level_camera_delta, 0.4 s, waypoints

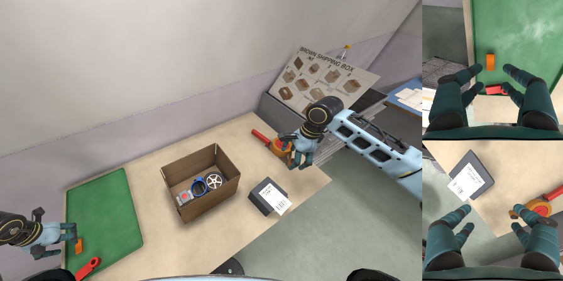R 308 491 334, 0 100 -1, 0 1 100, 69, tips 19 -43 131, 19 42 131, -19 43 131, -19 -43 131. L -504 637 82, 0 100 0, 84 0 55, 33, tips 19 24 131, 19 -24 131, -19 -24 131, -19 25 131. Base. Head 0 50. Camera 733, 0 76 65, 100 0 0

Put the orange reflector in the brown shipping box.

R500500500500500500501t500500500i500500500r500500500 L494575495500500500501t500500500i500500500m500500500r500500500 B500500500
